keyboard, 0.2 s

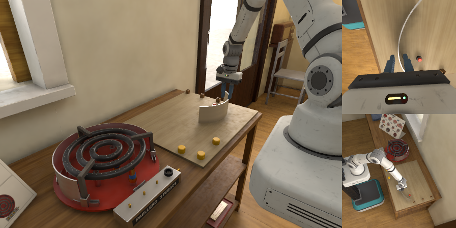R 272 403 979, 0 100 -1, -78 0 62, 24. Base. Camera 535, 0 46 89, 100 0 0

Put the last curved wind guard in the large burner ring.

> f12 s1
